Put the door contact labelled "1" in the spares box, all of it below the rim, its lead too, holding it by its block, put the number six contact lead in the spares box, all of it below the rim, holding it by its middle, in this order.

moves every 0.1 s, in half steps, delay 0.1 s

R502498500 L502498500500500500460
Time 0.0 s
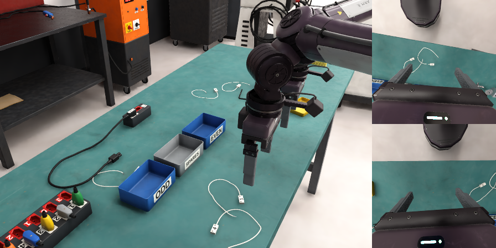C532 R581632475500600500455500411110e652546495 L540611390500600500455500411110e581534325

L502508510500508500460
L503524528500520500460
L504536544500530500500
R502500500 L502542552500534500460
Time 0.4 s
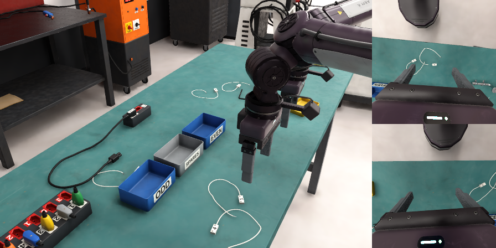C532 R581632475500600500455500411110e652546495 L540615394500600500446500416087e580535327

L502542552500534500460
L504542552502536502466
L504542550502536502500e472526545
L502544550502536500500
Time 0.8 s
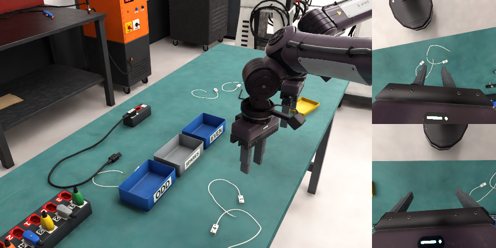C532 R581632475500600500455500411110e652546495 L541625406500600500425500434032e575537337

L500546550502536500500
L502546548500536500500e476534551
L504548546500534500500
L503552542502534500500
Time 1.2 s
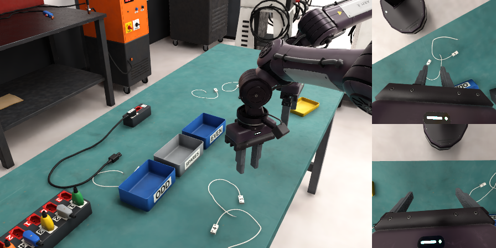C532 R581632475500600500455500411110e652546495 L541637418501600499408501460032e569545350

L501554538502536502500e481538543
L501556532500536502500e481542541
L503558524500534500500
L501558516502532500500e485540525
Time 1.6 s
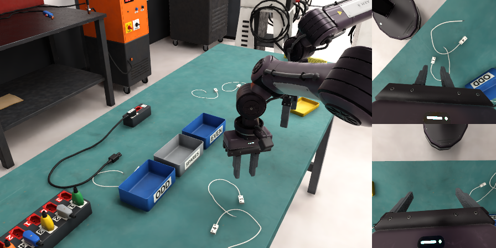C532 R581632475500600500455500411110e652546495 L541648425500600499401500483032e566551357

L500550506502524500500e482540515
L502540500500514502500
R502498496 L502524498
hold
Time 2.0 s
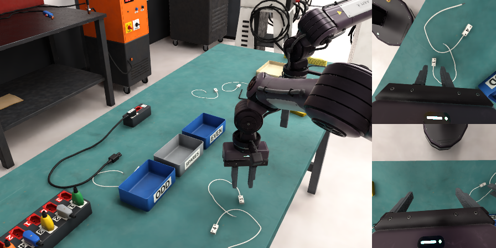C532 R581632475500600500455500411110e652546495 L541659427500600499400500499032e564558361

hold
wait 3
L502498494
hold
hold
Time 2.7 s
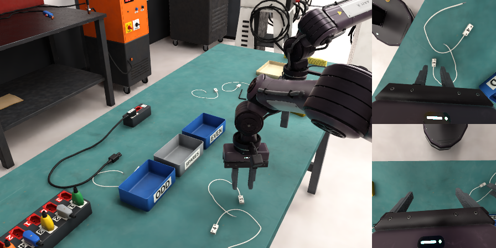C532 R581632475500600500455500411110e652546495 L541659427500600500400500498032e563559360

L502502498
L502518500
L502538500502500498500
L502546498502498498500
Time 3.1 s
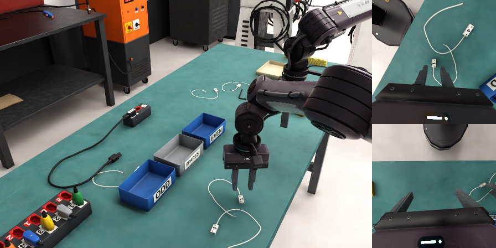C532 R581632475500600500455500411110e652546495 L541660427500600500400500498032e563560361

L500542498e484544505
L502530498
L502520498
L502508498
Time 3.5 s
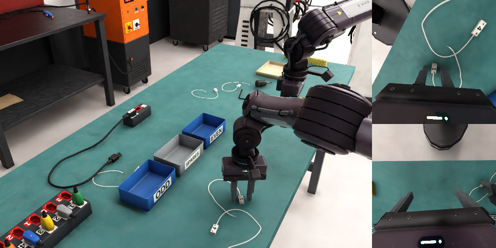C532 R581632475500600500455500411110e652546495 L541670427501600500400501498032e560567361

hold
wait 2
L502498498500500500468
hold
hold
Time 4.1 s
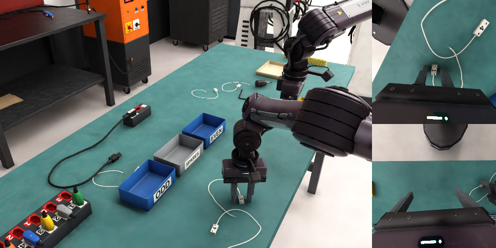C532 R581632475500600500455500411110e652546495 L541671427501600500400501498032e560568361

hold
hold
hold
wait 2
L500490498
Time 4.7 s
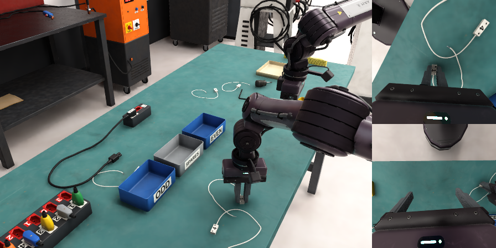C532 R581632475500600500455500411110e652546495 L541671427501600500400501498012e560568361

L500474496
L502460496500498500500
L502450496500496500500
L500436494500492500500
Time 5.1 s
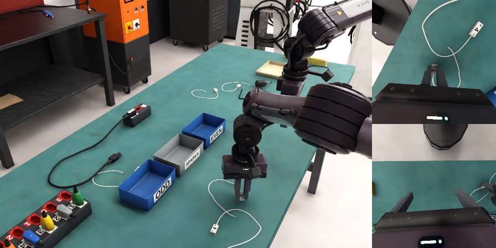C532 R581632475500600500455500411110e652546495 L541666427501600500400501497012e560565360

L498420492500488500500
L498406490500486500500e518456489
L500398490500484500500e524450493
L500394490498480500500e528452497
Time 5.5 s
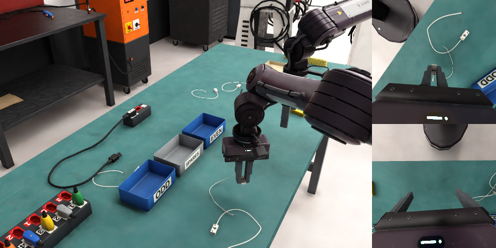C532 R581632475500600500455500411110e652546495 L540649426500600501401501489012e563557356

L500394492498476500500e536446503
L500392492500474500500e546438506
L500392490500476500500e550440510
L499394484500476500500e554444512
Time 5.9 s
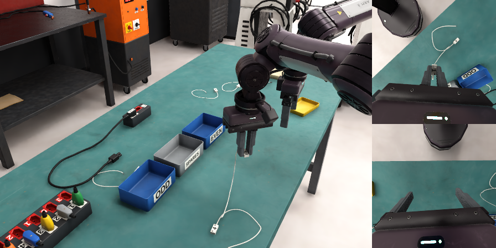C532 R581632475500600500455500411110e652546495 L540626424500600501404500471012e571544354

L501396478500474500500e560446512
L503402468500474500500e558452506
L506412456498476500500e554458498
L508424446498476500500e550464488
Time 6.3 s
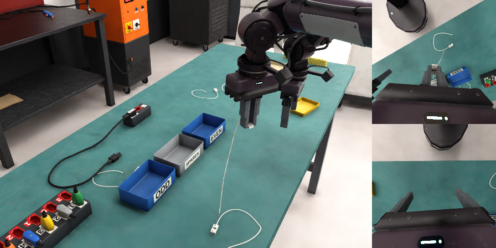C532 R581632475500600500455500411110e652547495 L540603419500600501411500453012e584532354

L510438436500476500500e539472475
L512454428500476500500e533478465
L513466421498478500500e535478459
L515478425498482498500e527484459
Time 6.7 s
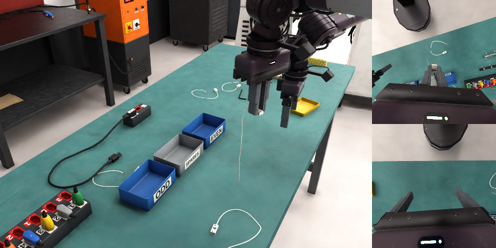C532 R581632475500600500455500411110e652546495 L542588404499600500423500436012e596523344

L514488439500486498500e515492463
L510496452500488500500
L507502462498490500500
L505502474498494500500
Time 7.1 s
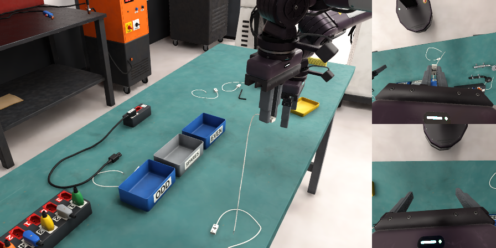C532 R581632475500600500455500411110e652546495 L544585392500600500430500429012e598522336

L504500488
hold
hold
hold
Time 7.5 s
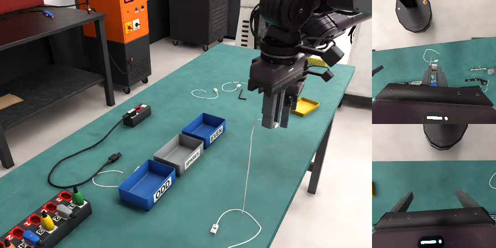C532 R581632475500600500455500411110e652546495 L544586389500600499432499427012e599522334

hold
L504500500
hold
hold
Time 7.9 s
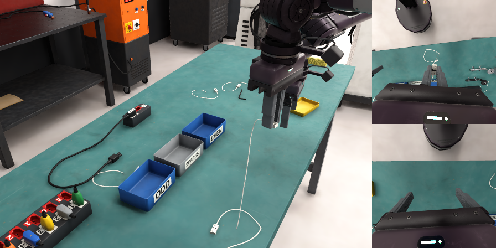C532 R581632475500600500455500411110e652546495 L544586389500600499432499427012e598522334

hold
B502501498
B507504491
B515509480
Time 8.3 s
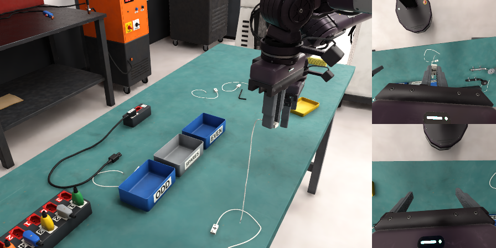C532 R581632475500600500455500411110e652546495 L544586390500600499431499427012e598522334

B524514469
B532519460
B538522453
B543524446
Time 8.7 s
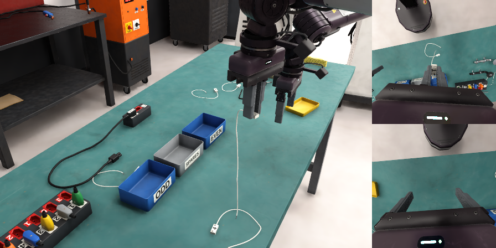C532 R578632482500600500447500415110e650547496 L534586400500600499425499434012e582522340

B547526441
B548527439
B548526439
L504498498 B547525441
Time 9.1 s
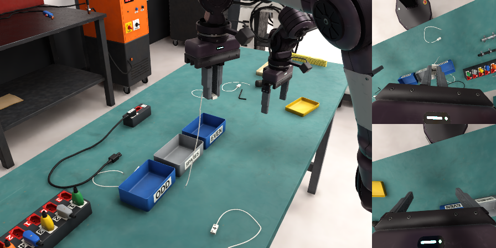C532 R573632498500600500431500427110e647546498 L513586427500600499414500450012e546522361

B545524444
B540522449
B534519457
B526516466
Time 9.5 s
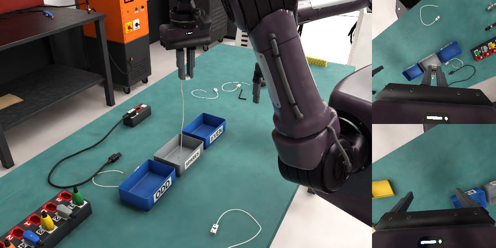C532 R572632512500600500421500439110e645546499 L502586450500600499407500463012e528522376

B518511476
B510506487
hold
hold
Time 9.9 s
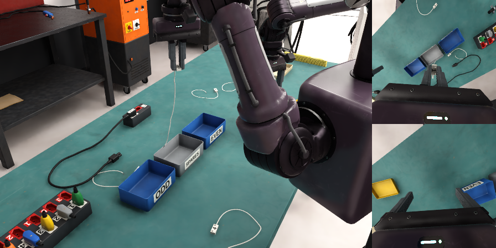C532 R572632518500600500417500445110e645546500 L498586462500600499404500471012e518522386

hold
hold
hold
hold
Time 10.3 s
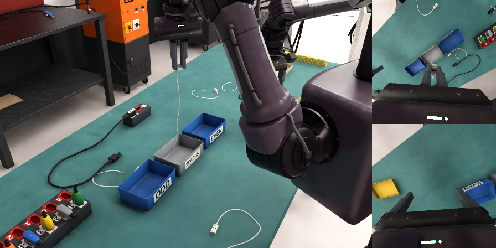C532 R573632518500600500417500445110e644546500 L499585461499600500404499471012e518522386

hold
hold
hold
L484520495500510500500
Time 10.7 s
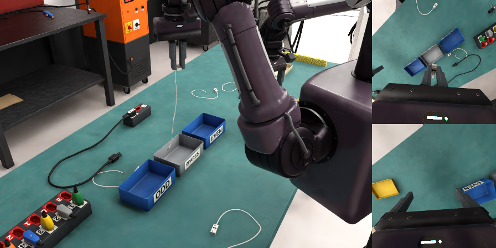C532 R573632518500600500417500445110e644546500 L498586462500600500404499471012e518522386

L466540495502518500500
L460552497502522500500
L466556501500524500500
L480560511500526500500e455528520
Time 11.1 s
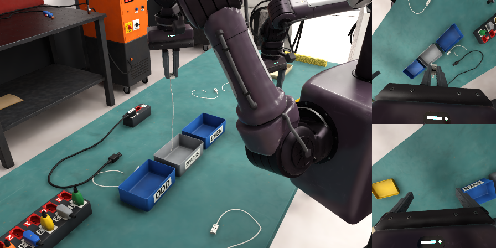C532 R573632518500600500417500445110e644546500 L492593462500600500402500482012e512524385

L493566520500528500500e451534524
L501572522502530500500e453540528
L505574520502530500500e459538525
L504574512500530500500e465534521
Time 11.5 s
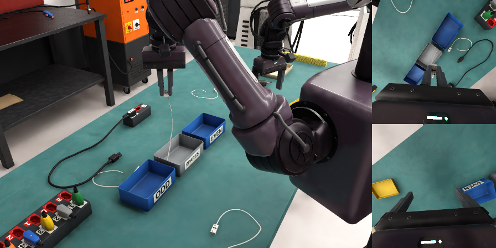C532 R573632518500600500417500445110e644546500 L489608466500600500400500503012e502531389

L502572502500532502500e463538517
L500568496502530500500e460542509
L496566492502524500500e460542505
L494566490500518500500e464542507
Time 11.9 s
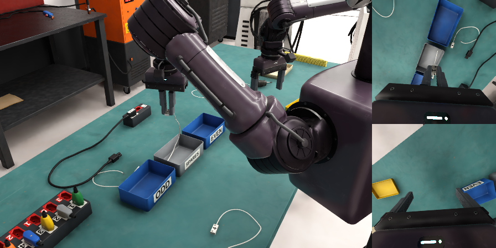C532 R573632518500600500417500445110e644546500 L490625467500600500404500527012e494540392

L490566490500514500500e466546509
L492564494500510500500e472542511
L494562498e474542515
L500560502e477544517
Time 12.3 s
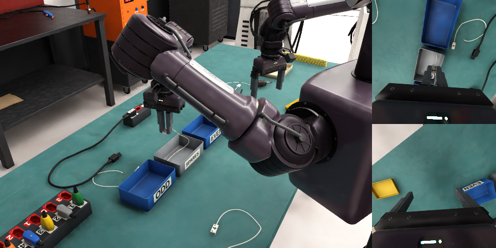C532 R573632518500600500417500445110e644546500 L487640466501600500407501538012e486549393

L504560502e481542519
L510558504502496500500e483544521
L514556506502494500500e485544523
L516554503500494500500
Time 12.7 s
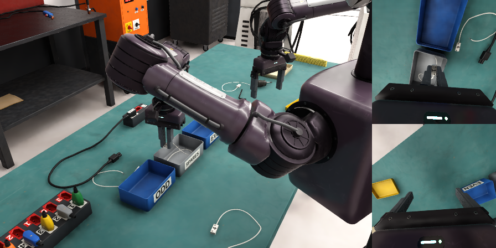C532 R573632518500600500417500445110e644546500 L488655467500600500407500536012e481561397

L516552501500492500500
L516546499500490502500e493534516
L514538498500490500500e490538512
L508526498500494500500e494526508
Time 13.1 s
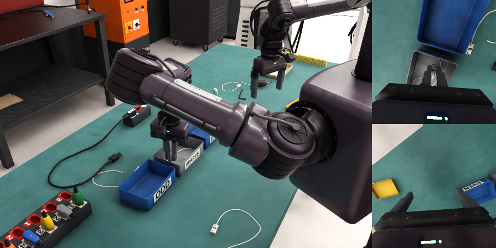C532 R573632518500600500417500445110e644546500 L491665468500600500405500531012e480566400

L504514498
L504506498
hold
hold
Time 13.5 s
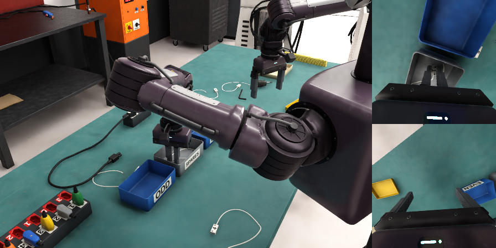C532 R573632518500600500417500445110e644547500 L492669467500600500404500528012e479569401

hold
L502498498500500500512
hold
hold
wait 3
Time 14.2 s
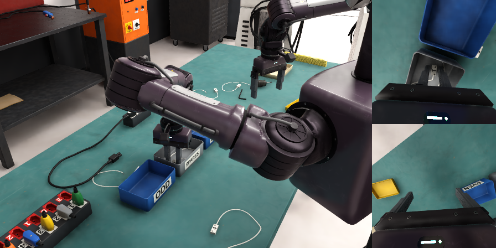C532 R573632518500600500417500445110e644547500 L492669467500600500404500528024e479569401

hold
hold
L500474498
L500448498502498500500
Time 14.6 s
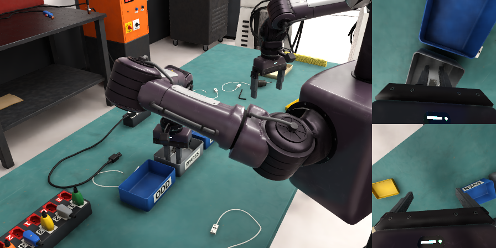C532 R573632518500600500417500445110e644547500 L492669467500600500404500528024e479569401

L502428498500492500500
L500420496500484500500
L490420494500476500500e508468486
L476430489500468500500e512464486
